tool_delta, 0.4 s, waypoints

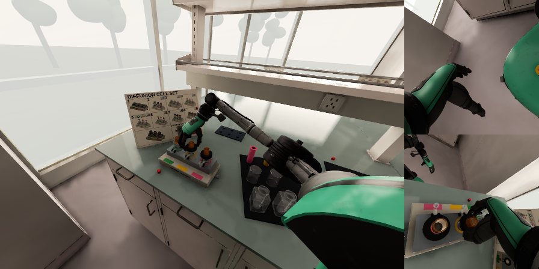R -30 380 491, 1 100 1, -91 1 -42, 46, tips 15 16 124, 24 77 125, 7 77 125, -10 41 65, -21 39 59. L -312 926 -182, -7 98 -20, 47 -14 -87, 96, tips 15 12 123, 21 -106 124, 4 -106 125, -13 -107 122, -28 -104 102. Base. Head -32 28. Camera 1344, 3 54 84, 100 -5 0

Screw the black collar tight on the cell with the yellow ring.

R500500500499501605483t503529493i499485497m500485496r500500496l501501496 L500500500 B500500500 E501500
